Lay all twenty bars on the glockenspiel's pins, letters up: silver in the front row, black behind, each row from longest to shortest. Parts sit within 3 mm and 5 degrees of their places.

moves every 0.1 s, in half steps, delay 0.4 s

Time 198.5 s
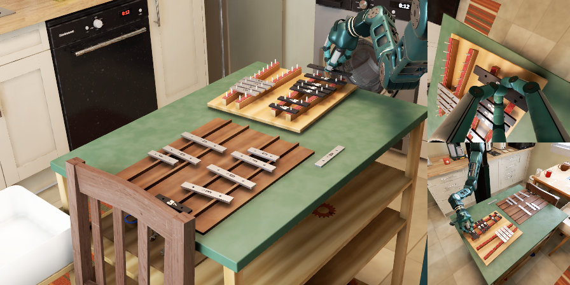C529 R582679694469590532564544437010t500508642i512507653m485509652e609647599

R500508503498502496500
R500508503
R500508500
R500510500
R500512500
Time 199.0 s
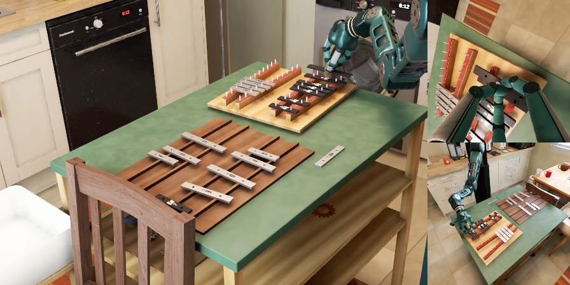C529 R582680694471590532564543437010t500508642i512507653m485509652e609647599

R500512500
R500512500
R500508500
hold
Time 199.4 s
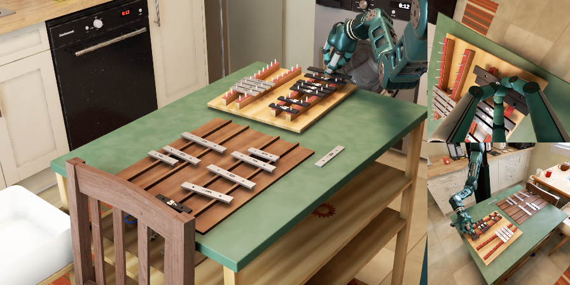C529 R582681694471590532564543436010t500509642i512507653m485509652e608647599

hold
hold
Rt500496503i477487484m523487485
Rt500488506i489494492m513493493
